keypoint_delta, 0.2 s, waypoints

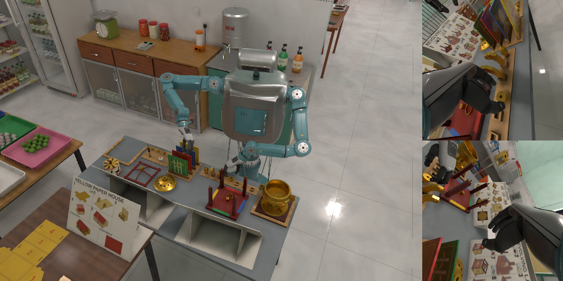R -151 1159 1286, -22 91 -34, 54 -17 -82, 28, tips 15 25 124, 20 68 125, 4 68 125. L 116 1339 1282, 0 100 -1, 97 0 22, 45, tips 15 -17 124, 21 -77 125, 4 -77 125. Base. Camera 1404, 0 64 77, 100 1 0

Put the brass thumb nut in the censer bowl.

R429497531498502509498500498t500499501 L500506498502501497493500496t500500500m500500500 B500500500
